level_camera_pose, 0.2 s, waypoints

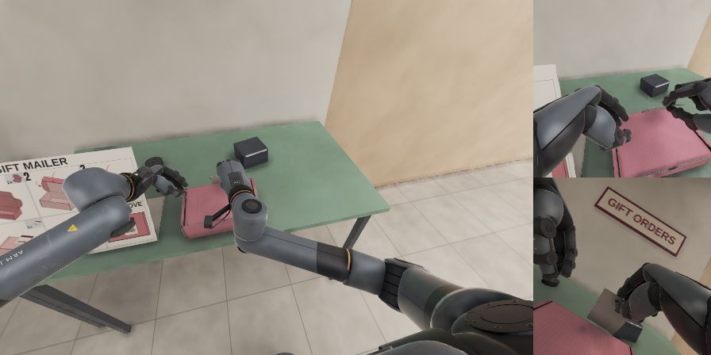R -132 440 459, -32 69 65, -17 -72 67, 0, tips 17 41 123, 24 54 124, 6 53 124, -13 42 57. L -243 439 406, 53 82 20, 33 1 -94, 14, tips 17 -31 123, 25 -62 124, 6 -62 125, -13 -40 67. Base. Camera 615, 0 70 72, 100 0 0
R467610365468569565483428567000t500500500i500500500m500500500r500500500 L439610351553582520533501406014t500500500i500500500m500500500r500500500 B500500500

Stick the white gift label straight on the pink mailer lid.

R467616363467569564480429567000t501508497i500494498m500495497r500501499 L444614359545587518520510402015
